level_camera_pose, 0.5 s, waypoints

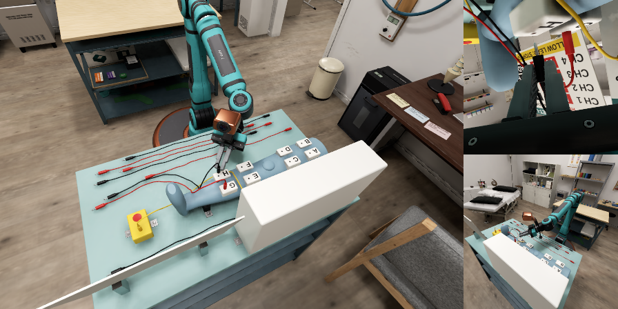R 5 655 461, -29 44 -85, 95 0 -32, 10. Base. Camera 1651, 5 79 61, 100 -7 0
R501664365471544415595500468010 B500500500

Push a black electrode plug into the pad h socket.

R502665365471544415595500468000
